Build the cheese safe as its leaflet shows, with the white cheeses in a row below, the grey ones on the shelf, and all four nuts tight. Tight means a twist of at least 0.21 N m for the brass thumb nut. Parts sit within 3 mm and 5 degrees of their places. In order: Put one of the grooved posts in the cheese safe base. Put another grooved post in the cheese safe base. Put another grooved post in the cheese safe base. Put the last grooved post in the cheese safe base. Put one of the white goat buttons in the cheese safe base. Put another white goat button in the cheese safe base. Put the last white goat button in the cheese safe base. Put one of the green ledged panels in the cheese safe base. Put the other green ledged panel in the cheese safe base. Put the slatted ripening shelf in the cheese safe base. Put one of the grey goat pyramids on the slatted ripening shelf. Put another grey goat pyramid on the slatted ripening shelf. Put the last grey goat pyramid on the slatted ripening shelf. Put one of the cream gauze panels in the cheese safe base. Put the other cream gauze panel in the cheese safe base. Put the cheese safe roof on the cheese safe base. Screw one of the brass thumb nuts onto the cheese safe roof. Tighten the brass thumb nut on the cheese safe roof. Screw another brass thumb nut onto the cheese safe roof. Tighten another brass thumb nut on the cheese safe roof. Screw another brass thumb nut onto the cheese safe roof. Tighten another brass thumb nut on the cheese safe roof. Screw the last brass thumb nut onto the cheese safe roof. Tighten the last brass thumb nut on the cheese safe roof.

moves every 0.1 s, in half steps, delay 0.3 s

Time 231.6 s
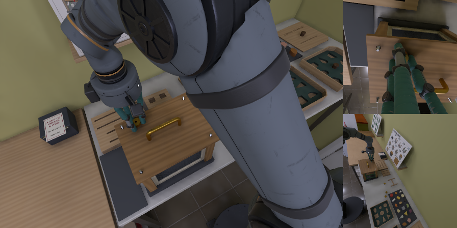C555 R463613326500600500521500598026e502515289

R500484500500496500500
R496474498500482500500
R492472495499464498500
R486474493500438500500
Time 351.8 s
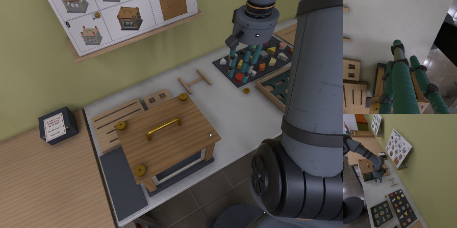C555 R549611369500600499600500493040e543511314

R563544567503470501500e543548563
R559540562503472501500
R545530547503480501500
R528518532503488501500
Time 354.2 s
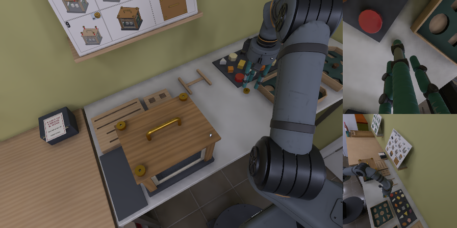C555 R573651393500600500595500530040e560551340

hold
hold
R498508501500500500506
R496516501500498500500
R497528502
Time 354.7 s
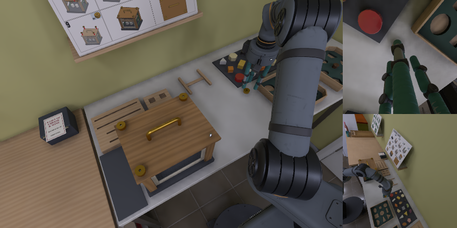C555 R573651393500600500595500530040e560553340

R497536502
R498536501501500502497
R497532499
R500522500
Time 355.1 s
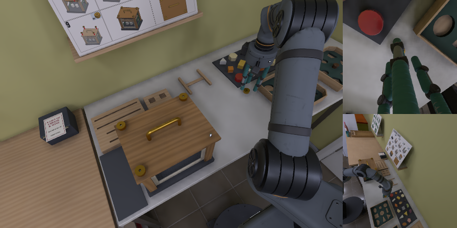C555 R572655393500600500595500531046e560555341

R500514500
hold
hold
hold
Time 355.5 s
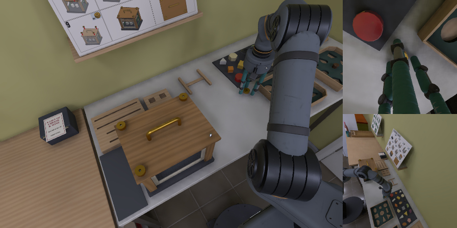C555 R572661393499600500595500531043e560558343

R500500500500500500460
R500502500500500500460
R500502500500500500460
R500500500500500500464
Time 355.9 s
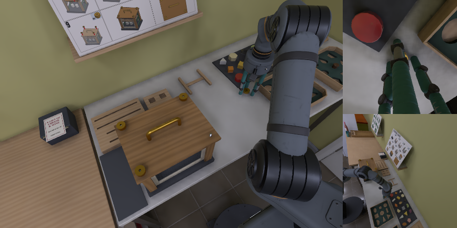C555 R572662393499600500595500531043e560559343

R500498500
hold
hold
hold
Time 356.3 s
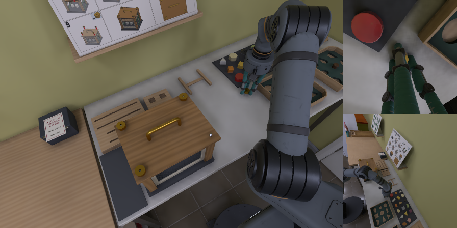C555 R572662393499600500595500531026e560559343

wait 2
R500492500
R499482498499498498500
R493466490499490498500
R485450481500480500500
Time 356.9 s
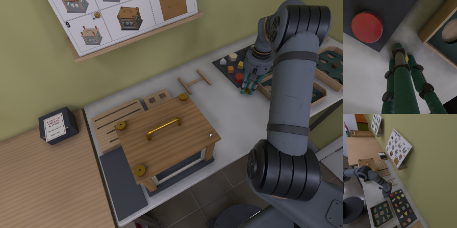C555 R572662393499600500595500531026e560559343

R474434467500464500500
R467424452500450500500
R462418446497442499500
R460416442497440499500
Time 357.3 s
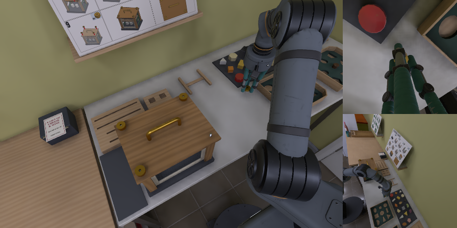C555 R570655391500600501593500538026e559554340

R458418444497438499500
R457418442496438501500
R457418442496438501500
R458418444497438499500
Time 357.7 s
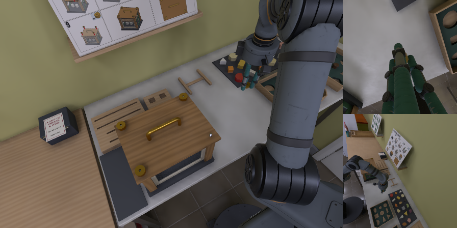C555 R563638380500600502570499571026e553540326

R458418444497438499500
R457420442497436502500e479476435
R455432439497438502500e479482435
R450448430497438499500e482482433
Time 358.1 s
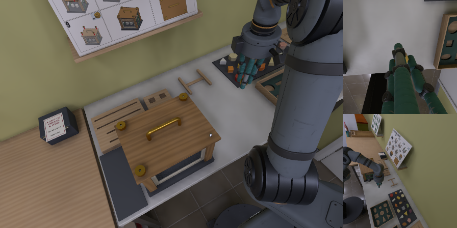C555 R554620368501600501531498595026e548530311

R443470423497438499500e482484428
R438488416497438499500
R436498413497438499500
R435500411497436499500
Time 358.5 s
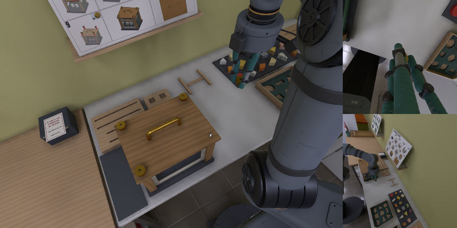C555 R544605355500600501484499599026e543525295

R438502412497438499500
R439508413498438501500
R438512416498442501500
R444512425498446501500
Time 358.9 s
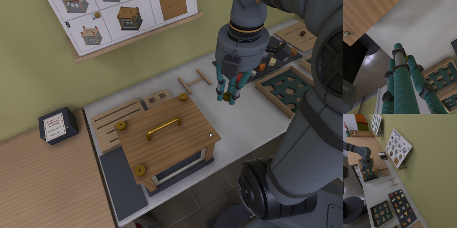C555 R530604336500600501441500581026e540522278

R457510442498458501500
R473508463498474501500
R488504482498488501500
R497500495498496501500
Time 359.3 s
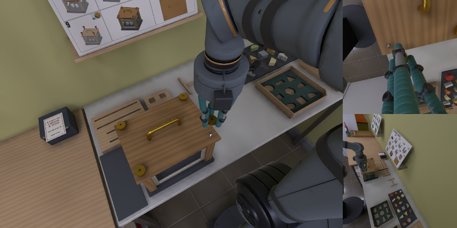C555 R517606318501600501412500548026e540522265

hold
hold
R504502502
R509504503
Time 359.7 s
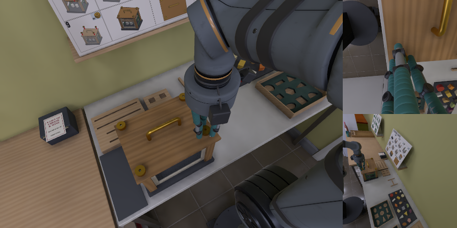C555 R513607313500600500407500537026e541522262

R517506504
R521508503
R517510504
R509512503
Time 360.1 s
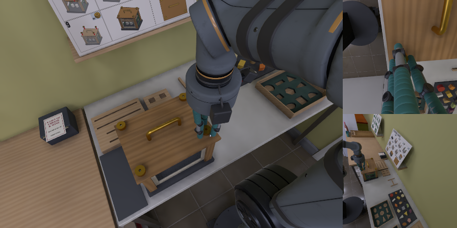C555 R514607314500600500407500537026e541522262

R503512501
R499510498
R499506498
R499508498e492500498
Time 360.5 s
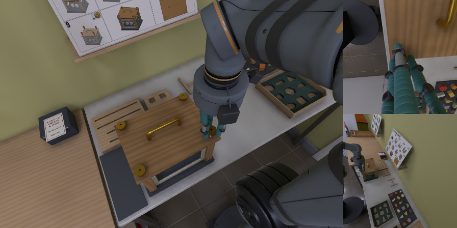C555 R517610314500600500407500537026e542523262

hold
hold
hold
R499504498
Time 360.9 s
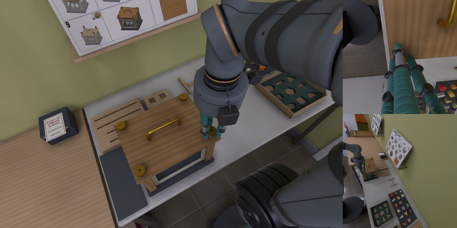C555 R517610314500600500407500537026e541522262

R499500498
R498494497
R498486494
R498484489
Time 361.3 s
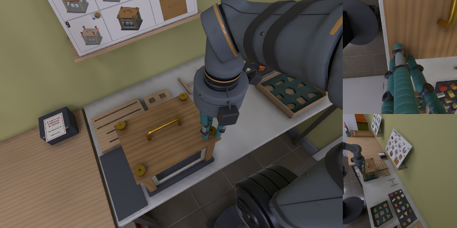C555 R517610314500600500407500537026e541523262

R495488484
R493494486
R494498487
hold
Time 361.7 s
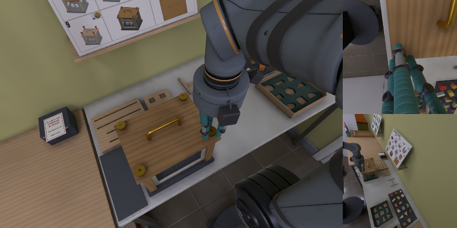C555 R517608313500600500407500537026e541523260

R501500497
hold
hold
R502500503
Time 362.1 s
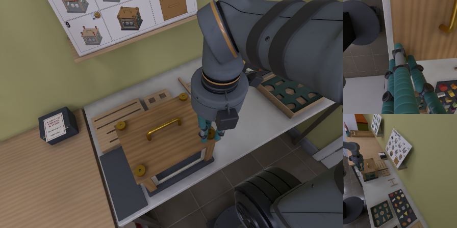C555 R516607310500600500407500537026e542523258

R504502509
R507506514
R509510518
R506510513
R500510507
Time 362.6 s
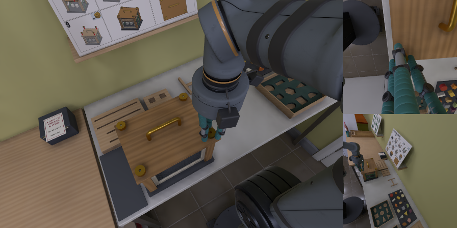C555 R517608312500600500407500537026e542523259

R498510504
R498508501
R499506498
R500504500
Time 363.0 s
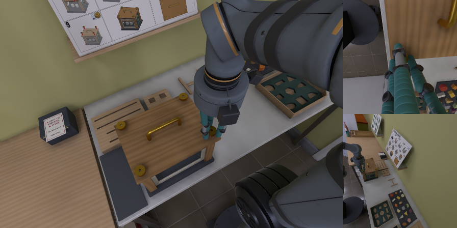C555 R517610314500600500407500537026e541523262

R500502500
hold
hold
R500504500
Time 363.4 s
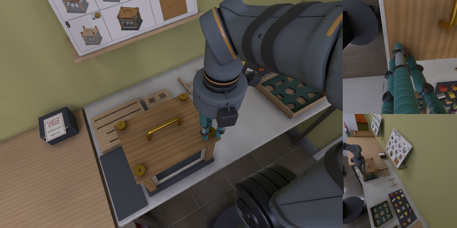C555 R517611314500600500407500537026e541523262

R500508500500504500500
R500506500500522500500
R500502500500546500500
R500500500500574500500
R500500500500596500500
